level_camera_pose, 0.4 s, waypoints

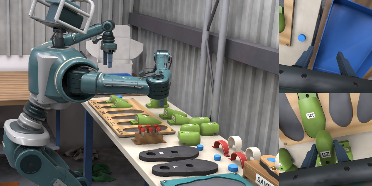R 117 538 1976, 0 100 0, -37 0 93, 41. L -151 462 2444, 1 100 0, -41 0 91, 60. Base. Camera 633, 1 24 97, 100 -5 0
R529634744500600500463500593041 L462616861501600500459500591060 B500500500

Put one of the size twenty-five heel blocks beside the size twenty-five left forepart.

R501635768500600500464500593031
